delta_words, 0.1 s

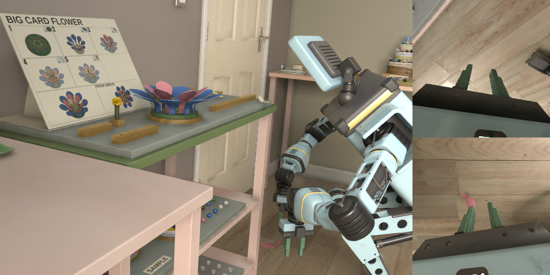R 409 887 1997, 1 100 -2, -25 -1 -97, 29. L 351 769 1434, 1 100 0, 98 -1 22, 40. Base. Camera 1085, 1 25 97, 100 -5 0

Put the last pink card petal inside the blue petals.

R right 3 down 39 away 26 ccw 4 L right 0 B500500500
